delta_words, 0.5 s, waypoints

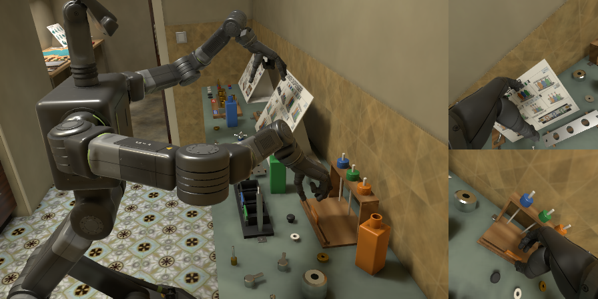R 203 559 835, 0 100 0, 100 0 9, 25, tips 15 27 124, 24 67 125, 7 67 126, -10 40 66, -22 39 60. L 133 338 1270, 0 100 0, -100 0 -8, 96, tips 15 12 123, 24 -105 124, 6 -106 125, -10 -40 66, -22 -39 60. Base. Camera 1470, -3 43 90, 100 7 0

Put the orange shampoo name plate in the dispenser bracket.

R right 12 down 6 near 2 tipaway 0 open 1t500500500i500500500m500500500r500500500l501500499 L right 0 tipaway 0t500500500i500500500m500500500r500500500l500500500 B500499500
